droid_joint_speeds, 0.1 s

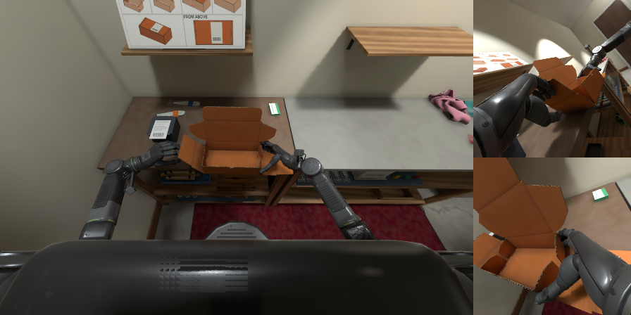R joints 3 26 -18 95 79 -39 14, 430 -99 808, -3 88 -47, 100 1 -5, 96, tips 15 -25 115, 21 121 114, 4 121 116, -12 116 116, -28 113 96. L joints 3 29 5 76 122 -77 -99, 410 242 841, 33 -75 -58, -23 53 -82, 35, tips 15 -22 125, 21 -72 125, 4 -72 125, -12 -72 121, -28 -75 109. Torso joints 335. Base. Head 0 58. Camera 66 1 1411, 52 0 -86, 0 -100 0

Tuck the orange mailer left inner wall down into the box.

[0.00, 0.01, 0.00, 0.02, -0.02, 0.00, 0.03, 0.00, 0.000, 0.000, 0.000, 0.000, 0.000, 0.000, 0.000, 0.000, 0.000, 0.000, 0.000, 0.000, 0.000, 0.000, 0.000, 0.35, 0.22, -0.42, 0.32, -0.41, 0.00, 0.56, 0.63, 0.000, 0.000, 0.000, 0.000, 0.000, 0.000, 0.000, 0.000, 0.000, 0.000, 0.000, 0.000, 0.000, 0.000, 0.000, -0.006, 0.000, 0.000, 0.00, 0.00, 0.00]
